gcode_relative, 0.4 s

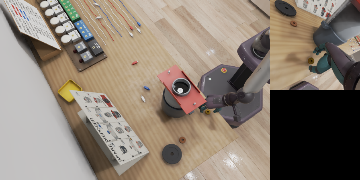R 520 107 38, 0 0 -100, 77 -64 -1, 52, tips 15 13 124, 23 80 125, 6 80 125, -10 40 66, -22 39 59. Base. Camera 1023 260 1207, -18 -37 -91, -85 53 -5

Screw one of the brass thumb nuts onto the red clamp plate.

G91 G1 X-2.7 Y0.5 Z-14.3 A0.0 B0.0 C0.0 S41.5
M100 (thumb) -0.1 4.9 -0.4
M100 (index) 0.0 -5.0 0.0
M100 (middle) 0.0 -5.2 0.0
